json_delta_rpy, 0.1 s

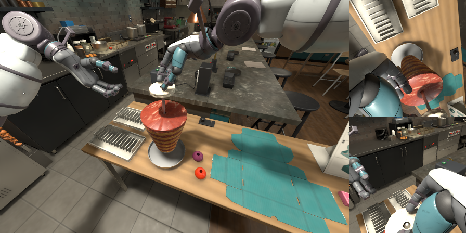R 612 89 437, -25 52 -82, 91 42 0, 23, tips 22 28 153, 23 88 154, 9 54 93. L 622 268 432, -8 -99 -8, 0 -8 100, 43, tips 22 -26 153, 30 -89 155, 6 -89 155. Base. Head 6 41. Camera 222 9 623, 75 8 -66, 10 -99 0

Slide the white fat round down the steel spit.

{"right": {"position": {"x": 0.2, "y": -0.4, "z": -14.1}}, "left": {"position": {"x": -0.3, "y": 1.4, "z": 0.0}}}
